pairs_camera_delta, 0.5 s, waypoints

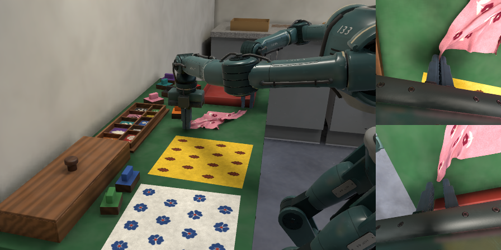R 225 -77 1343, 0 92 39, -97 -10 22, 19. L -4 0 1181, 1 92 40, 97 9 -23, 2. Base. Camera 490, 0 -92 -40

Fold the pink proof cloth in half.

R: position x=-36 y=-33 z=-19 rotation rx=+0.0 ry=-0.1 rz=-0.1 | L: position x=+0 y=+0 z=+0 grip=-1 | base forward=+0 left=+0 turn_left=+0.0
